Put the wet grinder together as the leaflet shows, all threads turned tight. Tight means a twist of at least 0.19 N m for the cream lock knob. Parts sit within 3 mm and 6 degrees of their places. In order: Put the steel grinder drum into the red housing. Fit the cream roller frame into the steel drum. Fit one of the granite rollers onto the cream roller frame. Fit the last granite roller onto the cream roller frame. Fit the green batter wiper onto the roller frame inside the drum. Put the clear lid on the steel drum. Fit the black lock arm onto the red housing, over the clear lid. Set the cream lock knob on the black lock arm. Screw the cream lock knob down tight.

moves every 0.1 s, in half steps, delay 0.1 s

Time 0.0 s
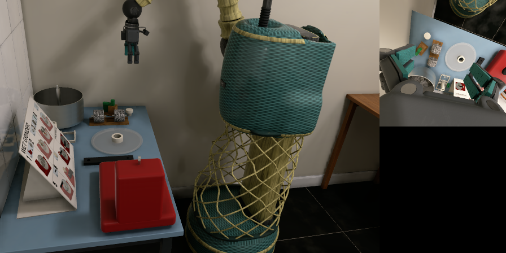C528 R447622642500600500526500403112e530485675

hold
B500500502
B500500507
B500500515
R500500498 B500500523
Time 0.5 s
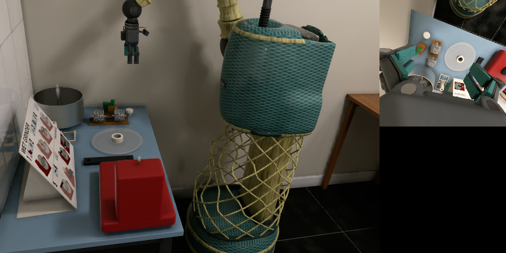C528 R447622640500600500528500404112e530485674

R501500496 B500500530
B500500537
B500500544
B500500550
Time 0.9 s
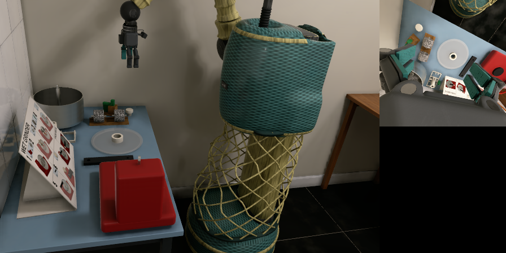C528 R447622625500600500537500407112e527485667

R500500498 B500500556
B500500561
B500500566
R500498498 B500500571
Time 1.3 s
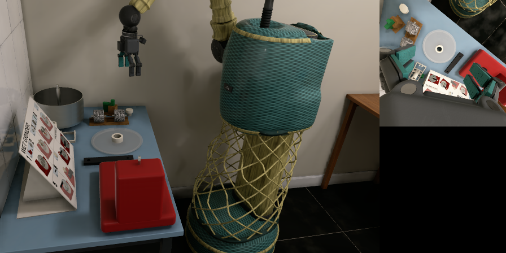C528 R451622597500600500552500415112e522485654

B500500575
B500500578
R502500498 B500500580
B500500582
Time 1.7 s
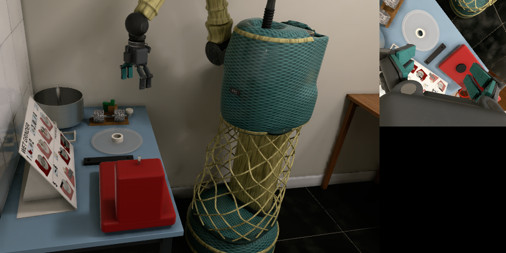C528 R464622563500600500570500429112e520485635

B500500584
B500500585
B500500584
B500500583
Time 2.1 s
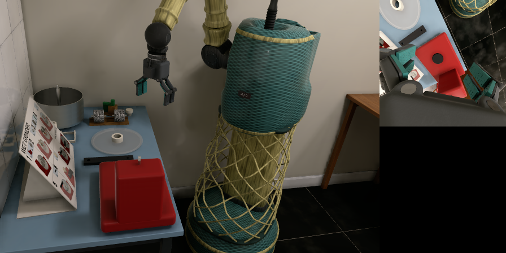C528 R487622530500600500586500449112e523485613

B500500581
B500500579
B500500577
B500500574
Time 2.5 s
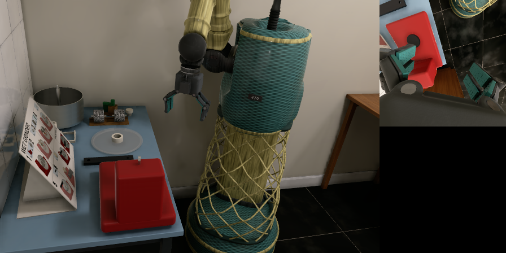C528 R516622504500600500596500471112e531485594

B500500569
B500500564
B500500559
B500500554
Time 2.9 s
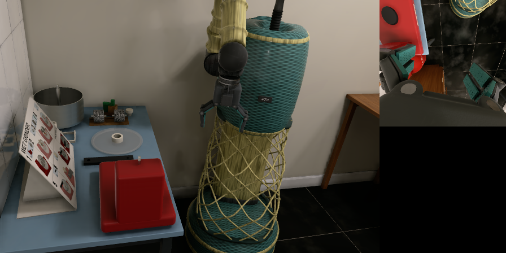C528 R544622488499600500600501491112e541485579

R498500502 B500500548
B500500541
B500500534
B500500527
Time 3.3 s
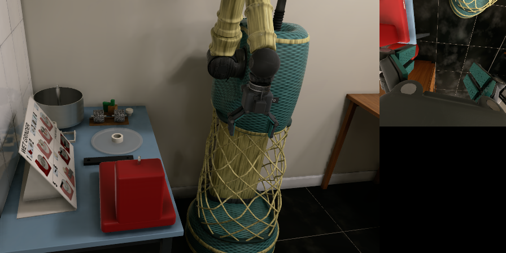C528 R565622482499600500600501505112e550485570

B500500520
B500500512
R498500502
B506500501
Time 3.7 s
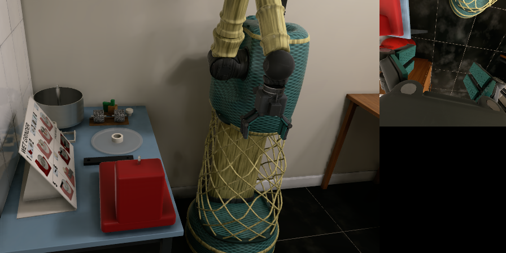C528 R573622480499600500599501510112e554485567

B515500500
R501502494 B525500499
B535500499
B545500499
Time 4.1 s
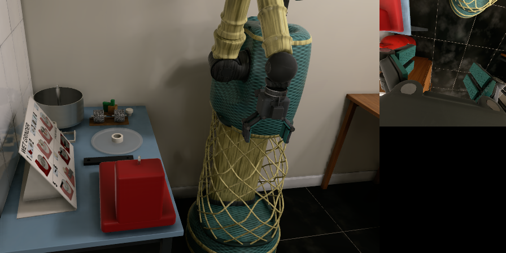C528 R573622472500600500599500510112e554485561

B553500499
B559500500
B563500500
B566500500
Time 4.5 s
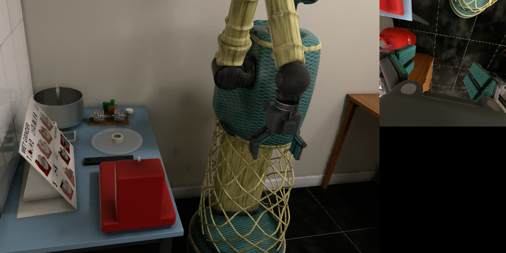C528 R575622448500600500599500510112e556485539

B568500500
B567500500
B565500499
B560500499
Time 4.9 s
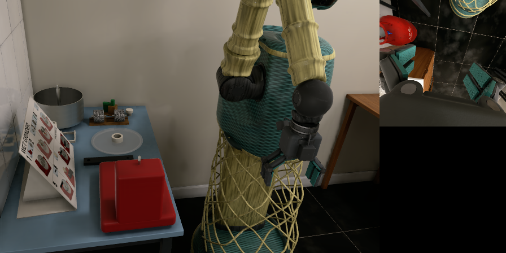C528 R578622419500600500599500510112e559485510

B554500500
B546500500
B538500500
B528500500
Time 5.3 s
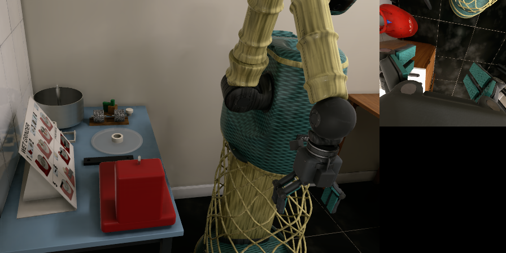C528 R580622397500600500599500510112e561485487

B517500500
hold
B501500496
B500500490
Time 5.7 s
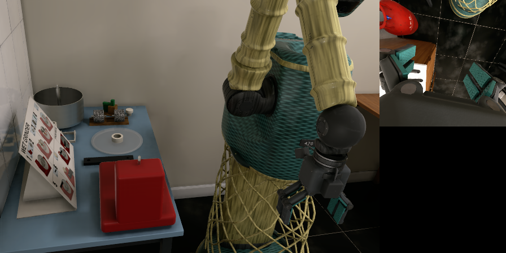C528 R580622391500600500599500510112e562485479

B500500483
B499500476
R498498502 B499500469
B500500463
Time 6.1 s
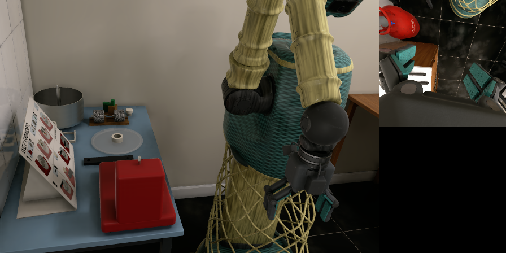C528 R571622394500600500600500504112e559485481

B500500457
R500502500 B500500451
B500500446
B500500440
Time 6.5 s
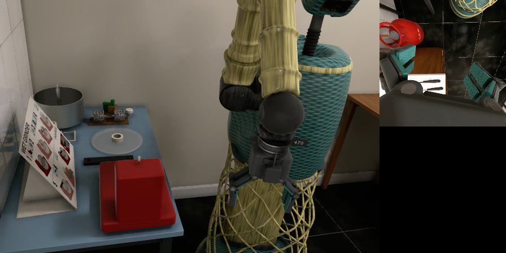C528 R551622401500600500600500491112e551485489

B500500436
R500500500 B500500432
B500500428
B500500424
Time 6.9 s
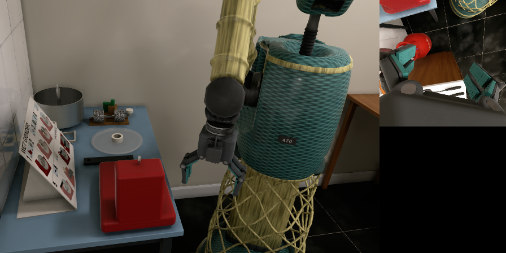C528 R523622416500600500596500471112e541485502

R500500502 B500500421
B500500418
B500500417
R500498500 B500500416
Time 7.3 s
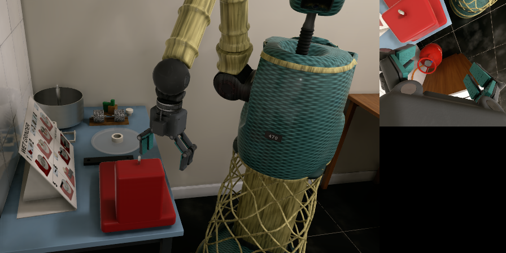C528 R495622442500600500586500449112e533485520

B500500415
B500500415
B500500416
B500500417
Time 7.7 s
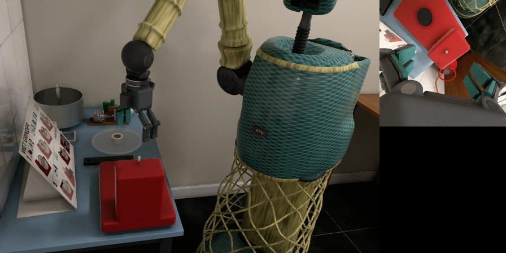C528 R472622476500600500570500429112e529485542

B500500418
B500500420
B500500423
B500500426
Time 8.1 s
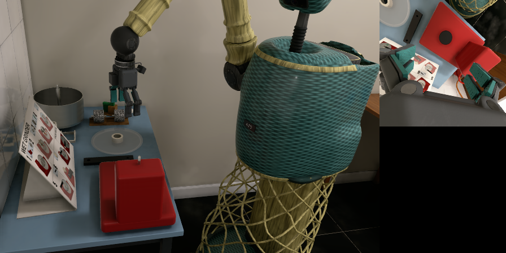C528 R459622513500600500551500414112e530485563

B500500430
B500500434
B500500438
R500500498 B500500443
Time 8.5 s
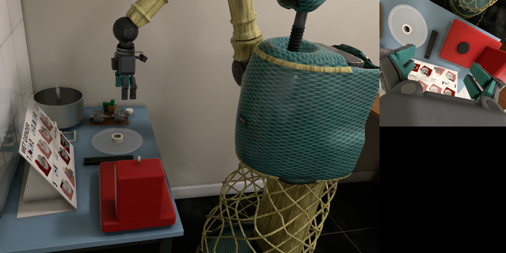C528 R455622545500600500532500405112e536485581

B500500449
R501500496 B500500455
B500500461
B500500467
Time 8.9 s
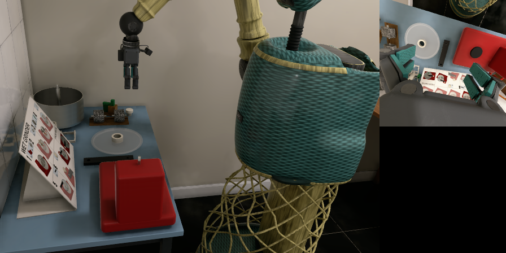C528 R457622569500600500517500402112e542485592

B500500473
B500500480
B500500487
R499500496 B500500494
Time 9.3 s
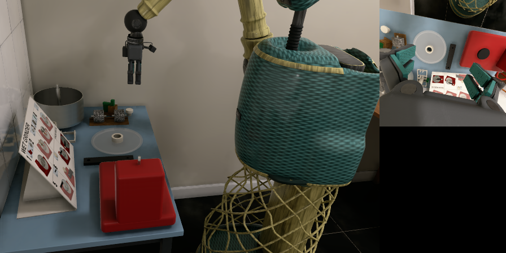C528 R459622580500600500510500401112e546485598

hold
hold
hold
R502498500
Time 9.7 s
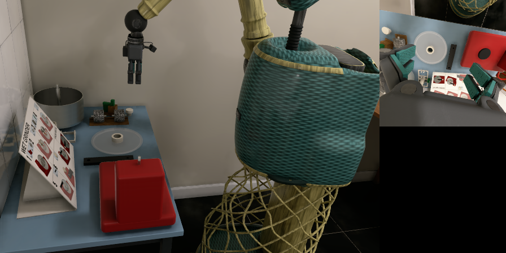C528 R459622581500600500509500400112e547485599

hold
hold
R495494503500498500500
R486488507500496500496
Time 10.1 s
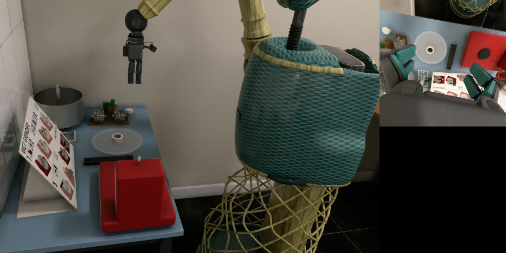C528 R459622581500600500510500400112e547485599

R465492520500492500500
R445502532500488500486
R420518545500482500500
R403530556500476500484
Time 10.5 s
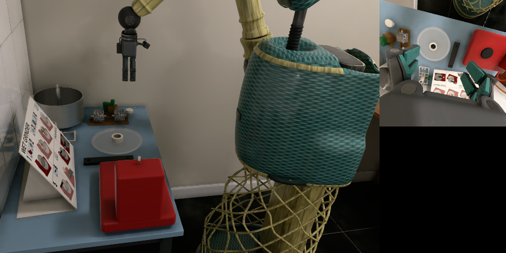C528 R450621586500600500517500401098e542487603

R394538560500474500500
R392540562500474502485
R390542562500474502500
R390542562502474502487
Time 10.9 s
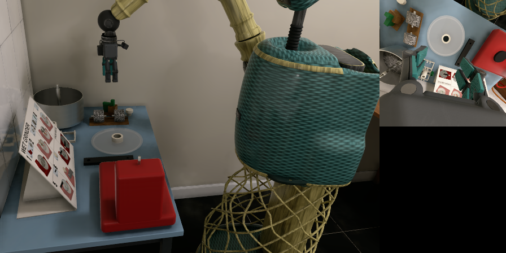C528 R427629599500600500536500407074e523497615

R390542562502474502500
R392542560500474502493
R392540562500474502500
R391540564502474502500
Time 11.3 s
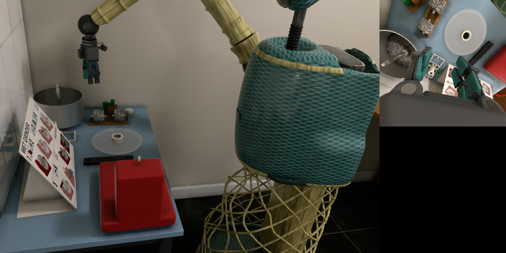C528 R404638612501600500553499415057e505514625

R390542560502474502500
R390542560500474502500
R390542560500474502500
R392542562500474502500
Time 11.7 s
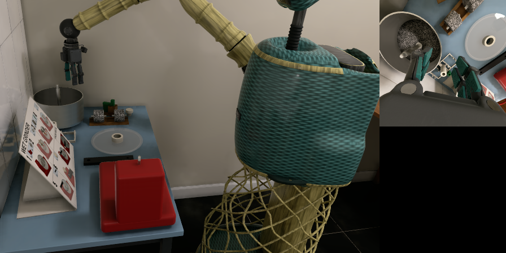C528 R380647626501600500569499427057e489534633

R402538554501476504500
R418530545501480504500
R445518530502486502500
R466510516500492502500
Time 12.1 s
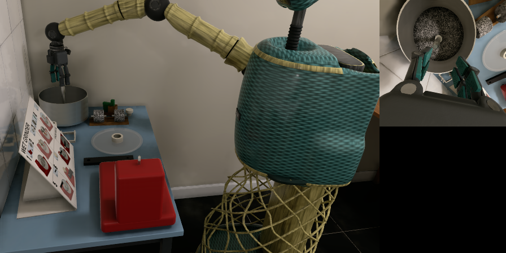C528 R360654638501600500580499439057e475559634

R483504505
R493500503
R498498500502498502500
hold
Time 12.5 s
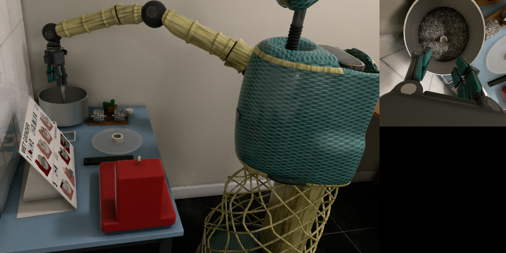C528 R357656639500600500581499441057e472567633

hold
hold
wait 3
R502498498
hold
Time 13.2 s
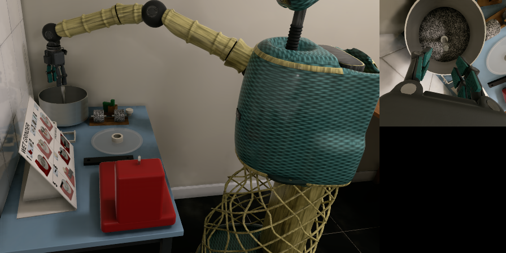C528 R357655639500600500581500442057e472566633

hold
hold
R506498509
R513500519
R519506526
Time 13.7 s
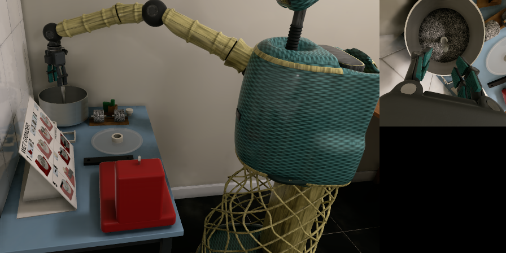C528 R358655641500600500581500442057e473566634

R519518526
R513534517
R505548507
R502552500
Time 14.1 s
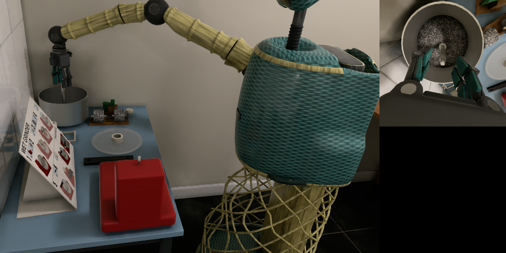C528 R361661645500600500581500442057e474565638

R500548498
R502536498
R500522498
R500508498
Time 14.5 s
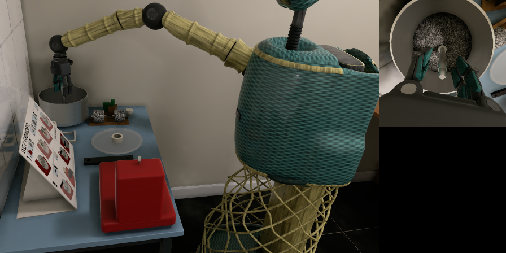C528 R361671645500600500581500442057e473570638

hold
hold
R500498498500500500460
R500498500500500500460
R500500500500500500460
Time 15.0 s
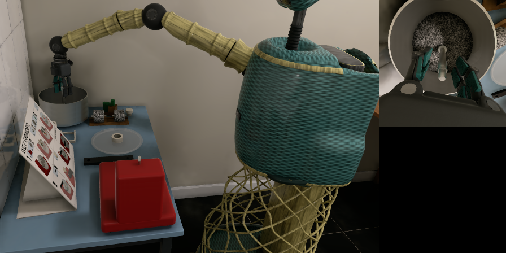C528 R361671645500600500581500442056e473570638

R502500498500500500461
R502498498
hold
hold
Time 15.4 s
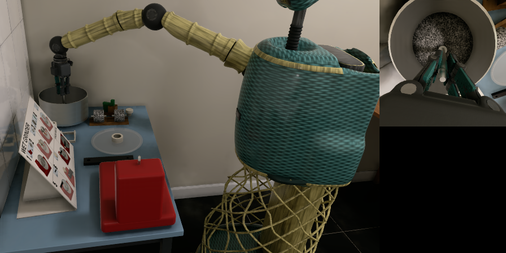C528 R361671645500600500581500442015e473570638

hold
R500488498
R503474496
R506450491
R511420484
R520398471
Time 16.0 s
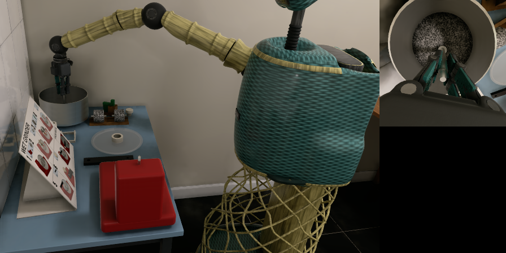C528 R361670645501600500581499442015e473568638

R533386458e531416500
R544398444
R554420433
R562444423
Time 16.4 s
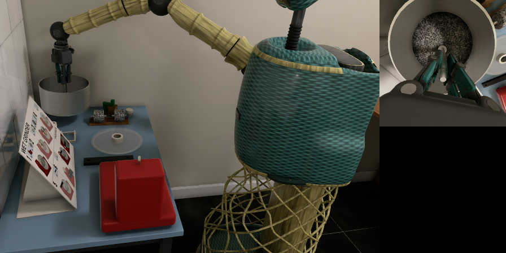C528 R367651637500600500581500442015e480551638

R566454415
R569460412
R571464410
R573468411
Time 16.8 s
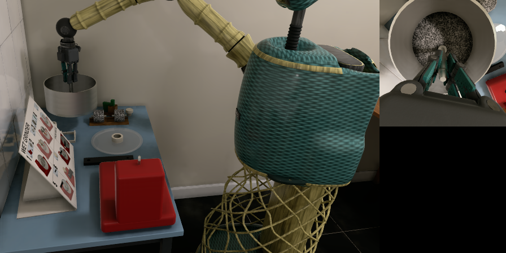C528 R381644620500600500581501442015e489534633

R573470411
R571470410
R569472412
R571476412
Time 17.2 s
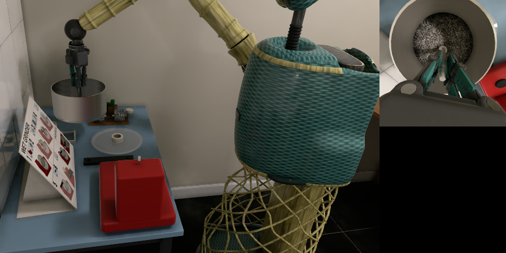C528 R396641601500600500581501442015e496522625

R571484412
R571490412e524470462
R571494410e522474460
R571496412e522474453
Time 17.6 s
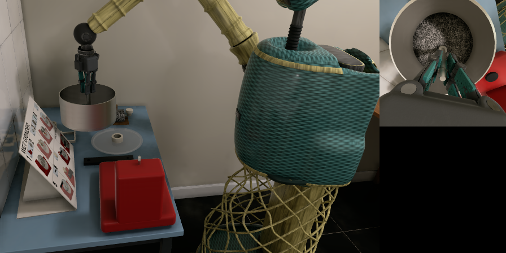C528 R411640582500600501581501442015e503513615

R571496412e523474447
R573498413
R573498413
R571498412
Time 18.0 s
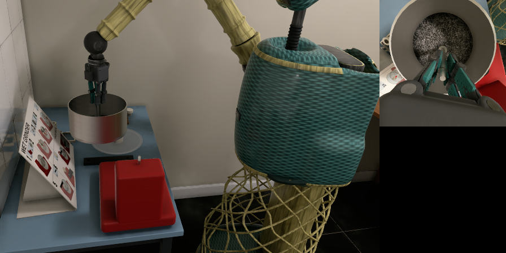C528 R426643564500600501581501442015e508508604

R570498414
R571498412498500500500
R570498414
R570498414
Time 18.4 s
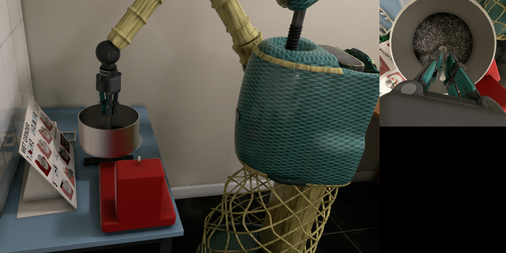C528 R441645545500600500581501442015e513504590

R571498412
R571498412
R568498416
R562498425
